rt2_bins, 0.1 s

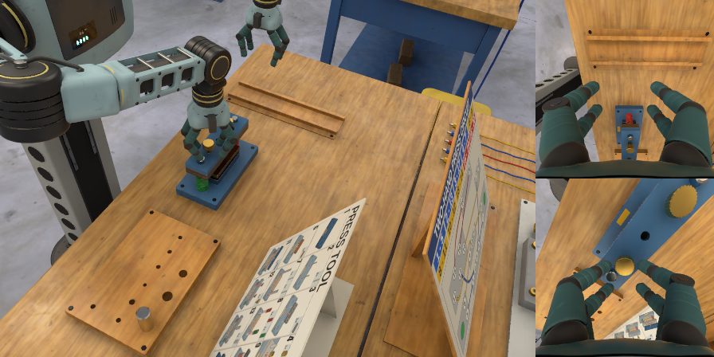R 430 -55 139, 0 0 -100, 76 64 0, 33, tips 18 -25 131, 19 24 131, -19 24 131, -19 -24 131. L 398 263 191, 0 0 -100, 100 1 0, 66, tips 19 41 131, 19 -41 131, -19 -41 131, -19 41 131. Camera 791 -629 803, -24 62 -74, 90 43 7

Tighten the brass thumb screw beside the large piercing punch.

0 128 128 129 128 128 133 181 128 128 128 128 128 128 128 128 128 128 128 128 128 128 128 128 128 128 103 128 128 128 128 128 128 128 128 128 128 128 128
